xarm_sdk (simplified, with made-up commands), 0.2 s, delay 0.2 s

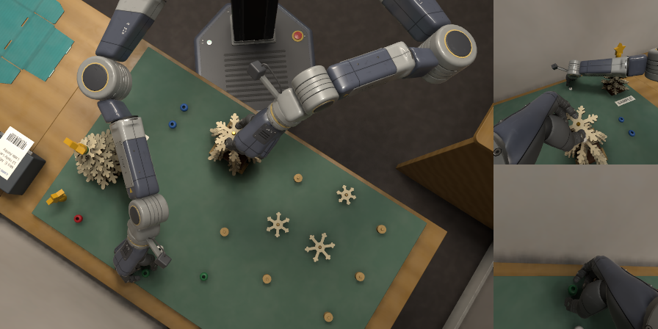R 767 -347 28, 39 18 -90, 49 -87 4, 19, tips 16 23 125, 15 71 125, 6 43 74, -10 40 66, -21 39 60. L 464 -91 222, -24 -35 -91, -80 60 -1, 11, tips 16 -30 124, 15 -67 126, 7 -44 69, -10 -41 61, -22 -40 55. Base. Camera 651 -78 1173, -12 1 -99, 7 100 0
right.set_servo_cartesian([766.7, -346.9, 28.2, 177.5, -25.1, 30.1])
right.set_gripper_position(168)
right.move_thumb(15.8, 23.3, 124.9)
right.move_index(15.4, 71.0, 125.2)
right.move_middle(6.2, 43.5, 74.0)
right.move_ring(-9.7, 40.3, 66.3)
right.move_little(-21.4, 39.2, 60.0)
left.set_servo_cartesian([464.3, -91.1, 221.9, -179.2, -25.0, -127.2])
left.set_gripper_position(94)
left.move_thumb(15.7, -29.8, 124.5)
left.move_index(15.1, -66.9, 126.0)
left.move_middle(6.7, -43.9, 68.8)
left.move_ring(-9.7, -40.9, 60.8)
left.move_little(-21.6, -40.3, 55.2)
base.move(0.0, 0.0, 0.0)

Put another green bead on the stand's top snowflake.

right.set_servo_cartesian([766.9, -347.3, 26.1, 177.4, -24.9, 30.1])
right.set_gripper_position(68)
right.move_thumb(14.6, 32.4, 124.0)
right.move_index(15.0, 64.1, 125.3)
right.move_middle(6.1, 43.6, 74.2)
right.move_ring(-9.7, 40.3, 66.4)
right.move_little(-21.2, 39.3, 60.0)
left.set_servo_cartesian([464.2, -91.7, 190.0, -179.3, -25.0, -127.1])
left.set_gripper_position(0)
left.move_thumb(15.0, -35.8, 123.4)
left.move_index(15.1, -60.7, 124.9)
left.move_middle(6.6, -43.7, 69.2)
left.move_ring(-9.9, -40.2, 61.1)
left.move_little(-21.3, -40.3, 55.1)
base.move(-0.1, -0.2, 0.0)
